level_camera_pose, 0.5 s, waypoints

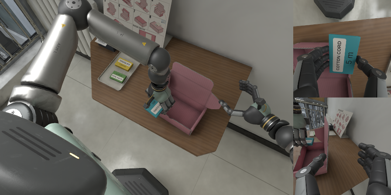R 296 701 372, -51 26 82, 79 -25 56, 84, tips 0 -52 145, 23 50 147, 0 50 147, -23 50 147. L 9 804 395, -1 100 0, -76 -1 65, 65, tips 0 43 145, 23 -40 147, 0 -40 147, -23 -40 147. Base. Camera 913, -5 88 47, 100 6 0
R574675343449526582579475556084t500500500i500500500m500500500r500500500 L502701349499600500424499565065t500500500i500500500m500500500r500500500 B500500500

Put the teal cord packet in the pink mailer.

R574675343449526582579475556085 L525705348499600500420499560050t500489499i500506500m500506500r500506500
